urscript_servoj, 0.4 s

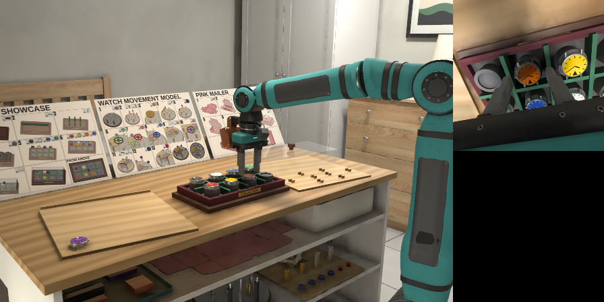R joints 14 -5 108 0 77 11, 584 -128 85, 1 0 -100, 42 91 0, 54. Base. Camera 47 1175 485, 42 -88 -23, -90 -43 1
servoj([0.2387, -0.0930, 1.8834, -0.0008, 1.3423, 0.1944])
rq_move(130)
set_base([0.000, 0.000, 0.0000])

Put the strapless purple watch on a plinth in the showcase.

servoj([0.0909, -0.0644, 1.8412, -0.0024, 1.3588, 0.3675])
set_base([0.000, 0.000, -0.0001])
